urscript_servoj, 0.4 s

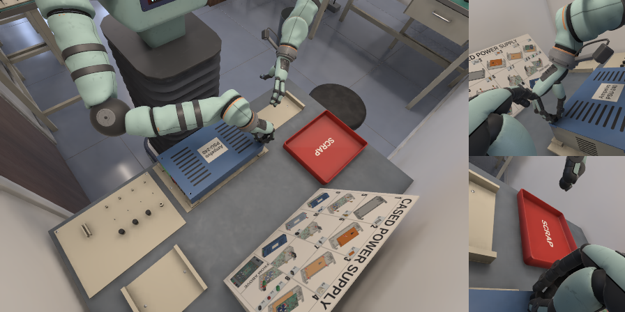R joints 49 25 -57 91 59 -62 34, 474 30 79, 2 6 -100, 64 76 6, 6, tips 13 29 104, 18 48 106, 4 47 105. L joints 72 74 -101 125 -1 -12 117, 378 124 152, -12 -49 -86, -84 52 -18, 81, tips 13 31 88, 18 -110 90, 3 -111 91. Torso joints 321. Base. Camera 699 -352 731, -31 37 -88, 65 75 8
servoj([0.8512, 0.4416, -1.0011, 1.5808, 1.0232, -1.0897, 0.5984]) # right
rq_move(236) # right
set_thumb([0.013, 0.029, 0.104]) # right
set_index([0.018, 0.048, 0.106]) # right
set_middle([0.004, 0.047, 0.105]) # right
servoj([1.2518, 1.2978, -1.7695, 2.1819, -0.0210, -0.2027, 2.0487]) # left
rq_move(0) # left
set_thumb([0.013, 0.031, 0.088]) # left
set_index([0.018, -0.110, 0.090]) # left
set_middle([0.003, -0.111, 0.091]) # left
set_torso([0.321])
set_base([0.000, 0.000, 0.0000])

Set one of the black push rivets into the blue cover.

servoj([0.8516, 0.4426, -1.0037, 1.5756, 1.0307, -1.0826, 0.5828]) # right
rq_move(233) # right
set_thumb([0.013, 0.028, 0.104]) # right
set_index([0.018, 0.050, 0.106]) # right
set_middle([0.004, 0.048, 0.105]) # right
servoj([1.2516, 1.2979, -1.7694, 2.1827, -0.0210, -0.2039, 2.0487]) # left
set_index([0.018, -0.110, 0.089]) # left
set_middle([0.004, -0.110, 0.091]) # left
set_base([0.000, 0.000, -0.0001])
